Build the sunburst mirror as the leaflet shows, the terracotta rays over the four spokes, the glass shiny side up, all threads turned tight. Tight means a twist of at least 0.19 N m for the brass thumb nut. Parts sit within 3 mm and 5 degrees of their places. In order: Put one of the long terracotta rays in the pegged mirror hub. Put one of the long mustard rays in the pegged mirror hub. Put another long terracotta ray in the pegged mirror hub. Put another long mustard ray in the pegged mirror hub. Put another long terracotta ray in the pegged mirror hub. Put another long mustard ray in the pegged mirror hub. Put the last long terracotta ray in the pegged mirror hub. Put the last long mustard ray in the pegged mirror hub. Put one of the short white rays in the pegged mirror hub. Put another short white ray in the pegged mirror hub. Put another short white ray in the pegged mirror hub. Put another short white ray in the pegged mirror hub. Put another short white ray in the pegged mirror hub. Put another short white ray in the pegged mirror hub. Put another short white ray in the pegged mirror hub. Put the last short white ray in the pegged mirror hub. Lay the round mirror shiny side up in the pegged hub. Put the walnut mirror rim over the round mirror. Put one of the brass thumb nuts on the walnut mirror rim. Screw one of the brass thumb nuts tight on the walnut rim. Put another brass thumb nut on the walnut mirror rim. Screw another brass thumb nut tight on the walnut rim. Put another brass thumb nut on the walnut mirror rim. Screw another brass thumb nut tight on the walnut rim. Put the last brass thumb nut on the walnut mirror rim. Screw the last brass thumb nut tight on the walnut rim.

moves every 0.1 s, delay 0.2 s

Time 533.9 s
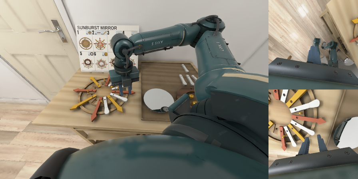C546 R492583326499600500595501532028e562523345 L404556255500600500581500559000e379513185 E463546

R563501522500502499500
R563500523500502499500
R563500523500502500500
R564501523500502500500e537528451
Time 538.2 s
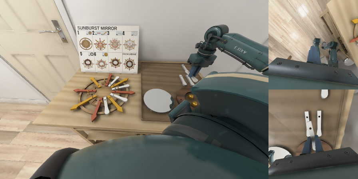C545 R580583358501600500599499513013e616542293 L404557255500600500581500559000e379513185 E463546

R438501481499508500500
R437500481499509501500
R437500482500509501500
R438500482500509501500
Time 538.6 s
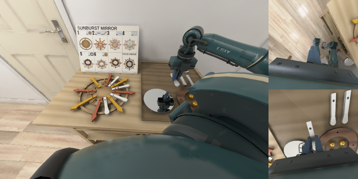C545 R553583350501600500600499502013e612540305 L404557255500600500581500559000e379513185 E463546

R438500481500509501500
R437500481500509501500
R438500481499509500500e446494545 Le501500500
R438500482499509500500e441490540
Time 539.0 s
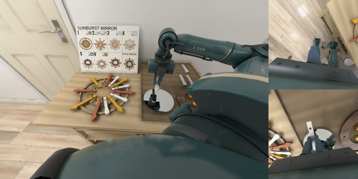C546 R525583341500600500599500488013e598538325 L404557255500600500581500559000e379513185 E463546

R438499482500509501500
R438500481500509501500
R438500482500508501500
R438500482500508500500
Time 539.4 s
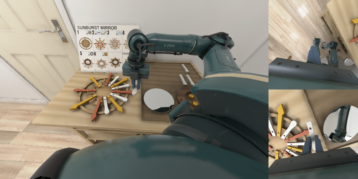C546 R498582333501600500597499475013e572535343 L404556255500600500581500559000e380513185 E463546

R438500481500507500500
R438500481500506501500
R442503483500505501500e442496494
R449506485500504501500
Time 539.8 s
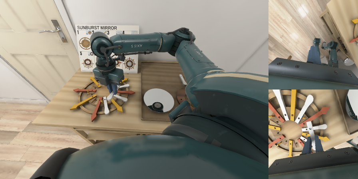C546 R470582324501600500593499464013e541533349 L404556255500600500581500559000e380513185 E463546

R461507489500503501500
R474508494
R486507498
R494504499
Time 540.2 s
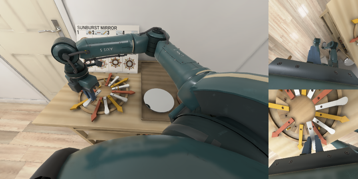C545 R449584317501600500591499458013e518532345 L404556255500600500581500559000e380513185 E463546

R498501500
hold
hold
R500500500
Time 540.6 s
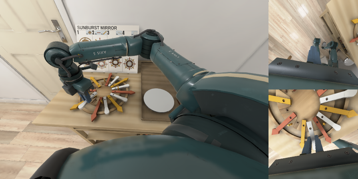C546 R444586317500600500591500458013e515533344 L404556255500600500581500559000e380513185 E463546

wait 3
R500505500
R500511500
R500515501
R500517501500501500500
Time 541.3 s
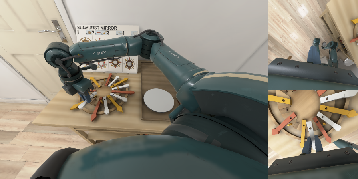C546 R444587317500600500591500458013e515534344 L404556255500600500581500559000e380513185 E463546

R500514500
R500510500
R500507500
R500505500
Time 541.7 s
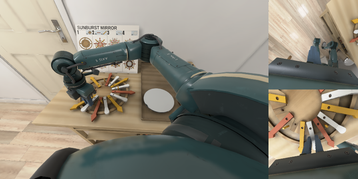C546 R444593317500600500590500457013e515537344 L404556255500600500581500559000e380513185 E463546

hold
R500501500
hold
hold
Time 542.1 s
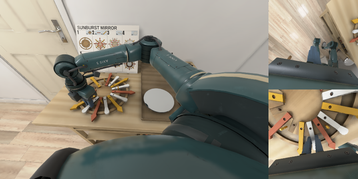C546 R444596317500600500590500457013e515538344 L404556255500600500581500559000e380513185 E463546

R500501500500500500515
hold
hold
hold
hold
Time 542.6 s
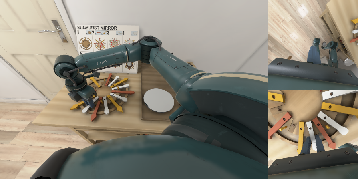C545 R444596317500600501590500457022e514538344 L404556255500600500581500559000e380513185 E463546

hold
R500496500
R500490500
R503481501500498500500
R509471503500495500500
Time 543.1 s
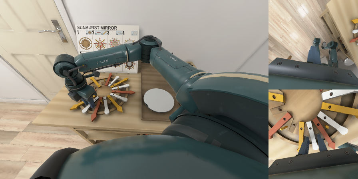C546 R444595317500600500590500457028e514538344 L404556255500600500581500559000e380513185 E463546

R523471508500487500500
R543482515500476500500
R556493521500468500500
R558498521500463499500
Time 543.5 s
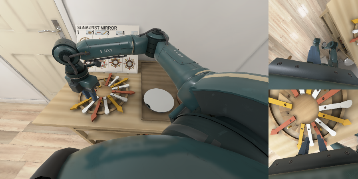C545 R452584319500600500596500471028e520533346 L404556255500600500581500559000e380513185 E463546

R555500519500460499500
R552501519500459499500
R550501518500459499500
R547501517500460499500
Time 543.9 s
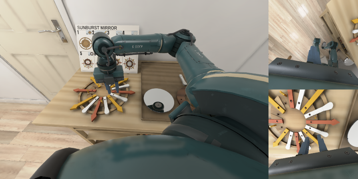C546 R477583328499600500596501527028e546534349 L404556255500600500581500559000e380513185 E463546

R544500516500460500500e548502485
R543500516500459500500e547499481
R543501515500459499500
R542500515500459499500
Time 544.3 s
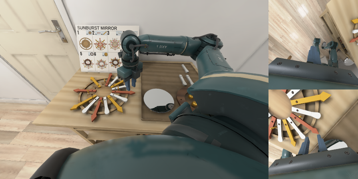C546 R497583336499600500563500578028e569537344 L404557255500600500581500559000e379513185 E463546

R542499515500459500500
R543500515500459500500
R543500516501459500500
R543501516501460499500
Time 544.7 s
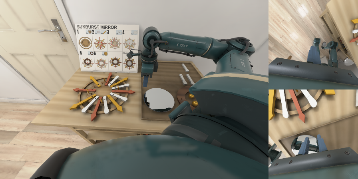C546 R516582343499600500506500600028e588537334 L404555255500600500581500559000e380512185 E463546

R544501516500460499500
R545500517500459500500
R548500518500459500500
R550500518501459499500
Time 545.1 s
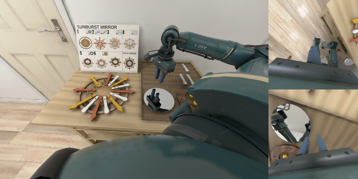C546 R535582350500600500448500585028e602538320 L404555255500600500581500559000e380512185 E463546

R553502519501459499500
R556506520500460500500
R553510520500466500500
R545514517501474499500
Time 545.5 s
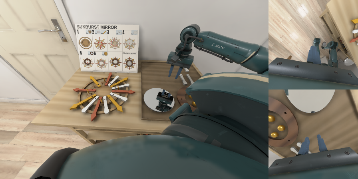C545 R558583358500600500408500540028e611539307 L404555255500600500581500559000e380512185 E463546

R533514512501482499500e504502491 Le499500500
R521511508500491500500
R511508505500497500500
R505505502
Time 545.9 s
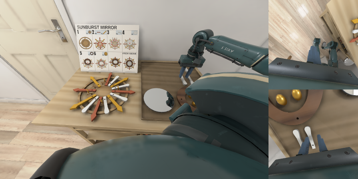C546 R576588365500600500400500507028e614539300 L404556255500600500581500559000e379513185 E463546

R502502501
hold
hold
hold
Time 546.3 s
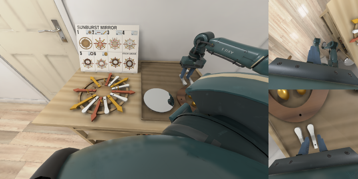C545 R579591366500600500400500505028e614539299 L404556255500600500581500559000e379513185 E463546

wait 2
R500504501500499500500
R501508502
R501511502500499500500
R501511501
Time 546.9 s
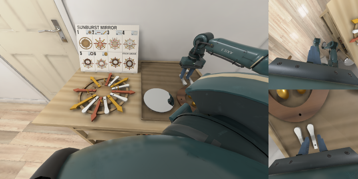C545 R579592366500600500400500504028e614539299 L404556255500600500581500559000e379513185 E463546

R501509500
R500505500500500500472
hold
hold
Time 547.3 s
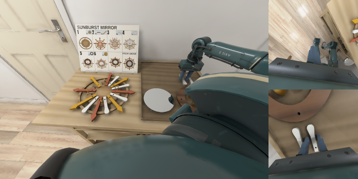C546 R579596366500600499400500504027e614539300 L404556255500600500581500559000e379513185 E463546

hold
R500499500
R499494499
R497487499
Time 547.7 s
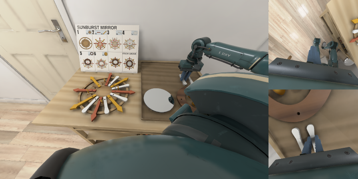C546 R579596366500600500400500504013e614539300 L404556255500600500581500559000e379513185 E463546

R491476498501501500500
R481469495500503500500
R463473491499507500500e495502515
R447483488500510500500e490502523
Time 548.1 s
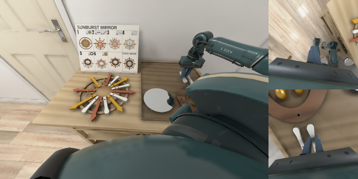C546 R576588365500600500400500505013e614539300 L404556255500600500581500559000e379513185 E463546

R439492486500512499500e486500529
R437498485499513500500
R436501485499515501500
R437501485500517501500
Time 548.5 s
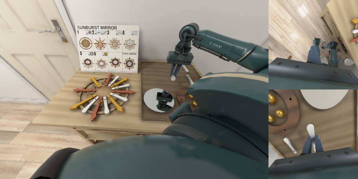C545 R553582360501600500402501521013e609539309 L404556255500600500581500559000e379513185 E463546

R437500485500517500500
R436500485500518501500
R436500486500519501500e454496537
R437500486500519501500e450493534
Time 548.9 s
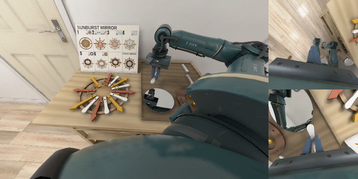C545 R524582353501600500410501544013e597538326 L404556255500600500581500559000e379513185 E463546

R437499485500518500500
R437500485500518500500
R437500485500518501500
R436500485500518501500
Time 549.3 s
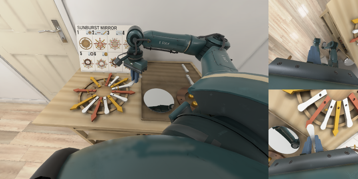C546 R496582347501600500426501567013e574537342 L404556255500600500581500559000e379513185 E463546

R436499486500517501500
R437499486500516501500e438495503
R437500486500514501500e438495497
R437500486501513501500e437495491
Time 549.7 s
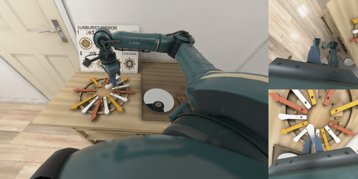C546 R468582340501600499446501584013e546536349 L404556255500600500581500559000e379513185 E463546

R441503487500511500500
R448504488500509501500
R461507491500506501500
R473509495
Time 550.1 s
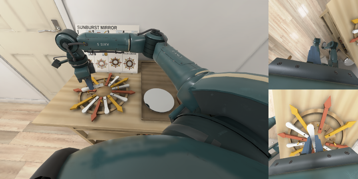C546 R442583334501600499462501592013e518534346 L404556255500600500581500559000e379513185 E463546

R485507498
R493504500
hold
hold
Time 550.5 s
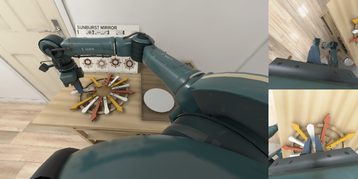C546 R431586331500600499465501594013e506535341 L404556255500600500581500559000e379513185 E463546

hold
R500500500
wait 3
R500505500
R501510500
R501516500500501500500
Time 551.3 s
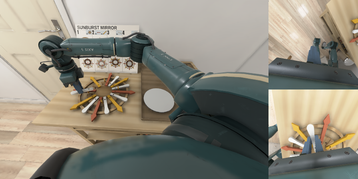C546 R431586331500600499465500594013e506535340 L404556255500600500581500559000e379513185 E463546

R500518501
R500514501
R500509500
R500507500
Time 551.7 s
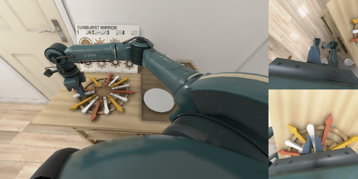C546 R431593331500600499466501594013e506538341 L404556255500600500581500559000e379513185 E463546

R500506500
hold
hold
R500501500500500500515
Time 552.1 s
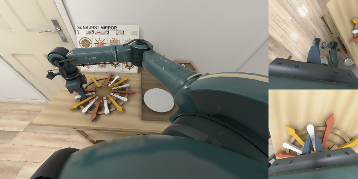C546 R431596331500600500466500594013e506540341 L404556255500600500581500559000e379513185 E463546

hold
hold
hold
R500498500
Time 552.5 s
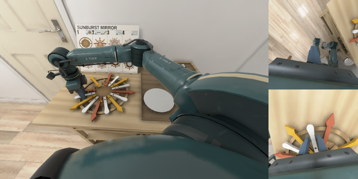C546 R431596331500600500466500594028e506540341 L404556255500600500581500559000e379513185 E463546

R500493500
R501486500
R507475501500501500500
R516469503500504500500
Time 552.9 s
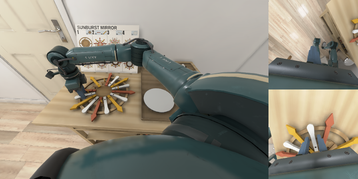C546 R431594331500600500466500594028e506540341 L404556255500600500581500559000e379513185 E463546

R536476508500509500500
R555489512500514500500
R564497514500518500500
R565500514499521499500
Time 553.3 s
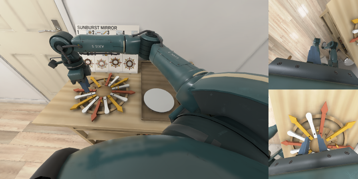C545 R443583334500600500475500597028e514534344 L404556255500600500581500559000e380513185 E463546

R566501513499523499500
R566501513500524499500
R566501514500525500500
R566501514499527500500e568500485
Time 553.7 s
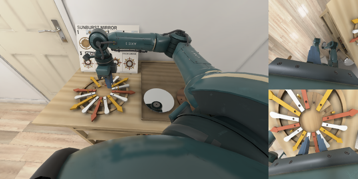C546 R471583340499600500507500600028e542535349 L404556255500600500581500559000e379513185 E463546

R566501514499528499500
R565501514500529499500
R565501514500529499500
R566501514499529499500
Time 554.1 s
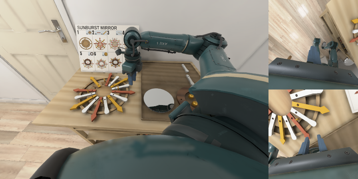C546 R500583346499600500547500589028e572536343 L404556255500600500581500559000e379513185 E463546

R566501513499528500500
R565500513500528500500
R564500514500527499500
R564500514500526499500
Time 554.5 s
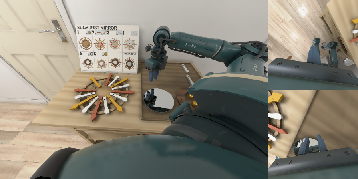C546 R529583352499600500580501560028e596538327 L404556255500600500581500559000e379513185 E463546

R565500514500524499500e525504462
R565501514500523500500e519506465 Le500500500
R564504514500521500500e514504470
R562507513500518499500e510502475
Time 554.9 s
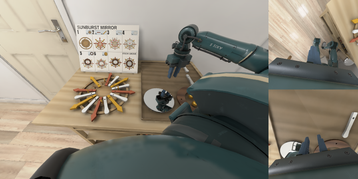C545 R558583359500600500597500525028e610539308 L404556255500600500581500559000e379513185 E463546

R554511512500514499500
R543514510500511500500
R530513507500506499500
R518510504500503499500
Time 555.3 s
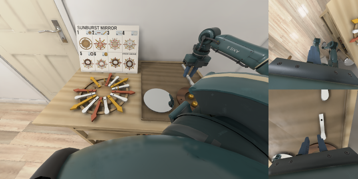C545 R583587364499600500600501500028e615541297 L404556255500600500581500559000e379513185 E463546

R509506503
R505504502
hold
hold
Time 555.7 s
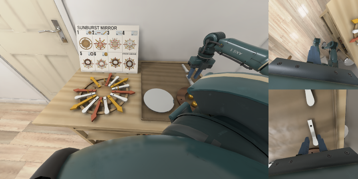C546 R591591366500600500600500495028e616540295 L404556255500600500581500559000e379513185 E463546

hold
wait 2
R500504500500499500500
R500508500
R500511500
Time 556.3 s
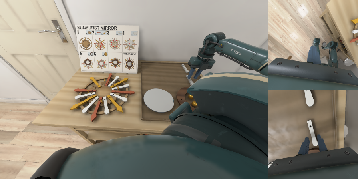C546 R591591366500600500600500495028e616540295 L404556255500600500581500559000e379513185 E463546

R499512501501499500500
R500509501
R500504500500500500472
R500502500
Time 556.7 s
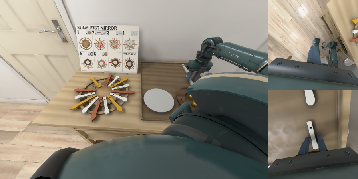C546 R591596366500600500600500497028e616540295 L404556255500600500581500559000e379513185 E463546

hold
hold
hold
hold
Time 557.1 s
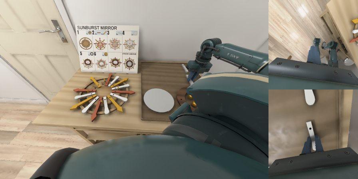C546 R591597366500600500600500496013e616540295 L404556255500600500581500559000e379513185 E463546

R500499500
R499493500e500504499
R497486500500499500500
R491476499500494500500
R480469498500488500500
R462474496500477500500
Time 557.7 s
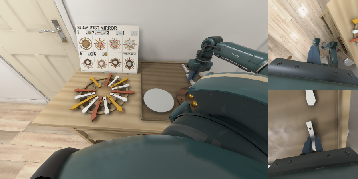C546 R590594366500600500600500497013e615541295 L404556255500600500581500559000e379513185 E463546

R447484495500468500500
R443493495500463500500
R444498494500461500500
R448500495500460500500
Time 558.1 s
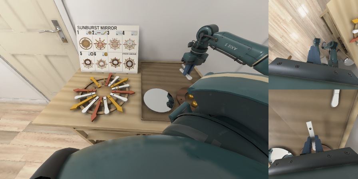C545 R574583365500600501596500530013e613540301 L404556255500600500581500559000e379513185 E463546

R451500496500460500500
R453500496500460500500
R455500495500460500500
R457500496500461500500
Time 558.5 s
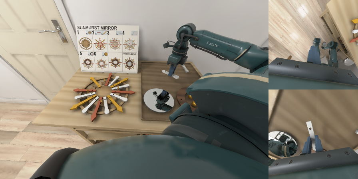C545 R551582362500600500561500579013e607539313 L404556255500600500581500559000e379513185 E463546

R457500496500461501500
R458500496500460501500
R459500496500460500500e473496525 Le500500499
R460500497500461500500
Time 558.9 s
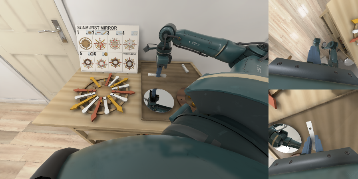C546 R531582360500600500505500600013e597539325 L404556255500600500581500559000e379513185 E463546

R460499497500461500500
R460500496500460500500
R459500497500460500500
R459500497500460501500
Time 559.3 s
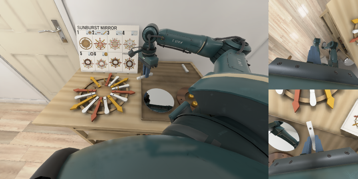C545 R513582359500600500447500585013e585537336 L404556255500600500581500559000e379513185 E463546

R458500496500460501500e465495515
R458499496501460500500
R457499496501460500500
R456500496500460500500
